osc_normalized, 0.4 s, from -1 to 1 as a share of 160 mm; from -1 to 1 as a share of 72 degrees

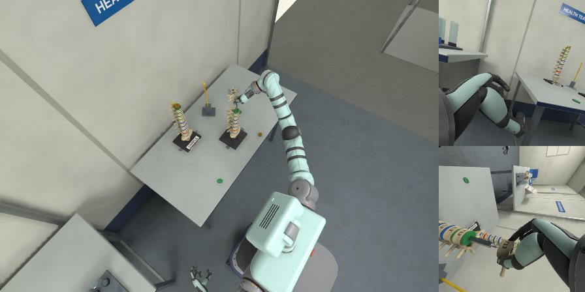R 598 -479 1119, 68 -4 -73, 5 100 -1, 21, tips 13 14 104, 13 58 105, 6 37 53. L 296 268 764, 37 -85 -39, -93 -31 -20, 34, tips 13 -7 93, 13 -72 93, 5 -37 62. Base. Camera 200 171 2056, 30 -35 -89, -81 -59 -4

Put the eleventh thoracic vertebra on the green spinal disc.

[0.000, -0.003, -0.059, -0.007, 0.000, 0.000, 0.85, 0.000, 0.000, 0.000, 0.000, 0.000, 0.000, 0.000, 0.000, 0.000, 0.000, 0.000, 0.000, 0.000, 0.000, 0.000, 0.14, 0.000, 0.000, 0.000, 0.000, 0.000, 0.000, 0.000, 0.000, 0.000, 0.000, 0.000, 0.000]
